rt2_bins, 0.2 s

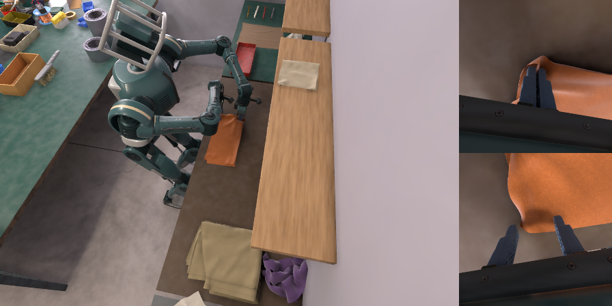R 320 165 802, 12 -5 -99, 0 -100 5, 52. L 440 159 806, -6 -5 -100, 0 -100 5, 2. Base. Camera 536 -771 1929, -9 52 -85, 99 17 0

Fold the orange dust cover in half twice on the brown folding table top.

0 128 128 124 127 126 128 134 128 128 128 128 128 128 247 128 128 128
